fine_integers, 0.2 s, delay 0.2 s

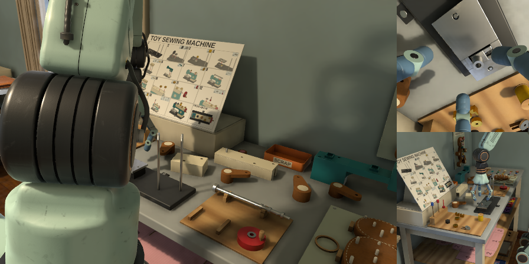R 329 313 78, -1 1 -100, -44 90 1, 69, tips 0 -43 146, 37 21 146, -36 21 147. Base. Camera -208 -283 435, 76 53 -37, 58 -81 5
32886,31313,7830,7032,-30572,-173,6918,0,-4338,14632,3662,2093,14646,-3647,2125,14681,0,0,0

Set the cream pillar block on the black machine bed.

37561,27239,7822,-275,-31688,1516,7691,0,-4643,14620,4065,2318,14621,-4046,2348,14652,-3,8,0
